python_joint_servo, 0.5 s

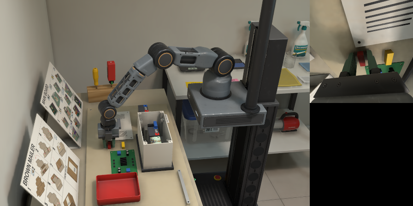R joints -15 69 69 1 43 -75, 600 147 827, 0 1 -100, -100 0 0, 29. Torso joints 592. Base. Camera 595 1575 1920, -12 -84 -52, -99 13 2
arm.servo_j([-0.264, 1.196, 1.198, 0.009, 0.745, -1.314])
arm.gripper.move(0.029)
torso.move(0.592)
base.move(0.000, 0.000, 0.000)

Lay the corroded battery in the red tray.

arm.servo_j([-0.264, 1.093, 1.256, 0.009, 0.789, -1.313])
